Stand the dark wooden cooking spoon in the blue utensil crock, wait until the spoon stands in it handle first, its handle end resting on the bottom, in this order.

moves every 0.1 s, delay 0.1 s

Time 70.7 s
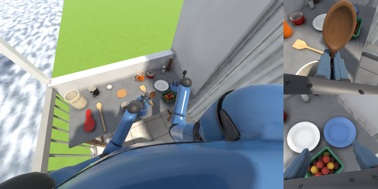C557 R583668386515579560599490489094e556651279 L517669347547559565566525429009e455652240

hold
hold
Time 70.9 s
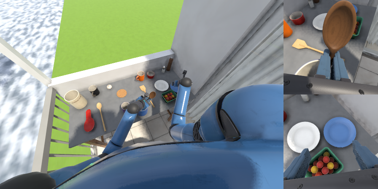C557 R583668386515579560599490489094e556651279 L517669347547559565566525429009e454653239

L500500500500500500530
hold
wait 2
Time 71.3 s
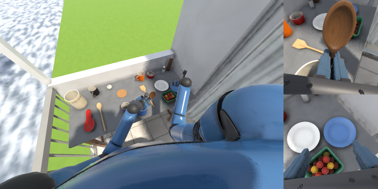C557 R583668386515579560599490489094e556651279 L517670347547559565566525429013e454653239

hold
hold
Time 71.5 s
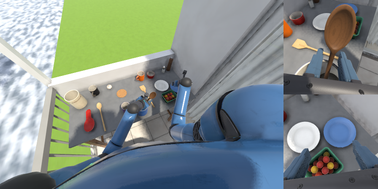C557 R583668386515579560599490489094e556651279 L517670347547559565566525429040e454653239

L499498498500500500540
L496495495
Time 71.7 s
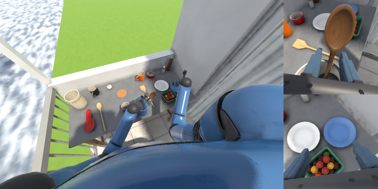C557 R583668386515579560599490489094e556651279 L517669347547559565566525429039e454653239

L492489489
L488482483
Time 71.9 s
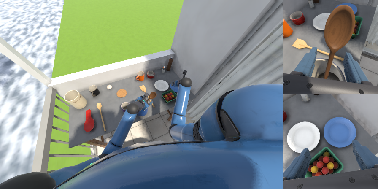C557 R583668386515579560599490489094e556651279 L516669346547560565566525429068e454653238

L483476478
L480471474
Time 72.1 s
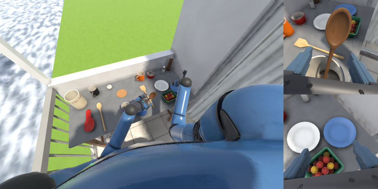C557 R583668386514579560599490489094e556651279 L513665343547559565566525429079e452653235

L480470473
L482471475
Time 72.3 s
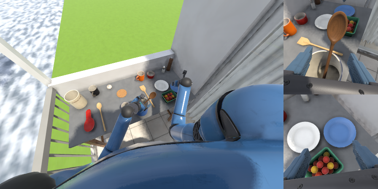C557 R583668387514579560599490489094e556651279 L509658337547559565566525429079e450654231

L485474480
L489479485
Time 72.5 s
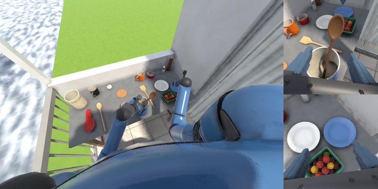C557 R583668387515579560599490489094e556651279 L505652331547559565566525429079e449654228

L492485489
L495491493
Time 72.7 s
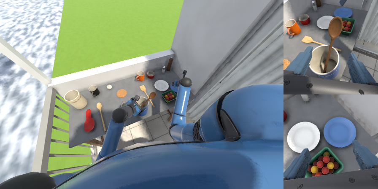C557 R583668387515579560599490489094e556651279 L502647328547559565566525429079e448654227

L497495496
hold
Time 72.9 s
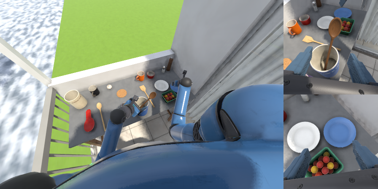C557 R583668386515579560599490489094e556651279 L501645326547559565566525429079e448654226

hold
hold
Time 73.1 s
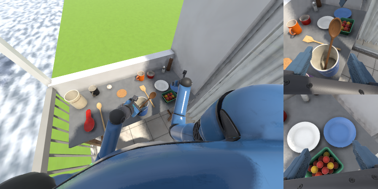C557 R583668387515579560599490489094e556651279 L501644325547559565566525429079e448654226

hold
hold
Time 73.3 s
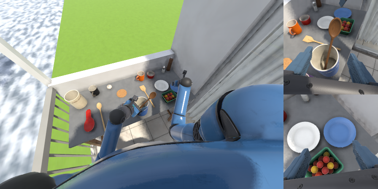C557 R583668387515579560599490489094e556651279 L501644326547559565566525429079e448654226

hold
hold
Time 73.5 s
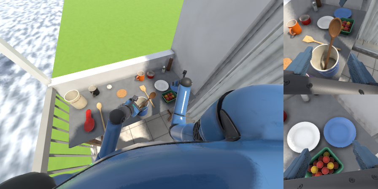C557 R583668386515579560599490489094e556651279 L501644326547559565566525429079e448654226

hold
hold
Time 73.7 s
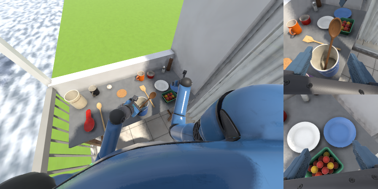C557 R583668386515579560599490489094e556651279 L501644326547559565566525429079e448654226

hold
hold
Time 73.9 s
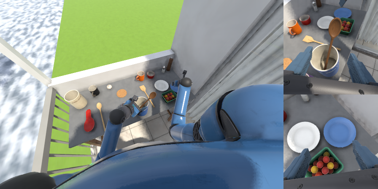C557 R583668387515579560599490489094e556651279 L501644326547559565566525429079e448654226

hold
hold
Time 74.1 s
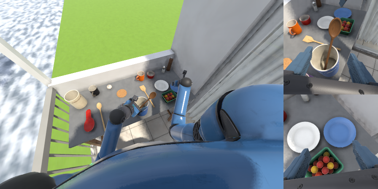C557 R583668386515579560599490489094e556651279 L501644326547559565566525429079e448654226

hold
hold
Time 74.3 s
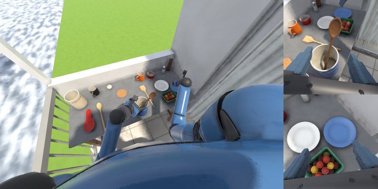C557 R583668386515579560599490489094e556651279 L501644326547559565566525429079e448654226

done
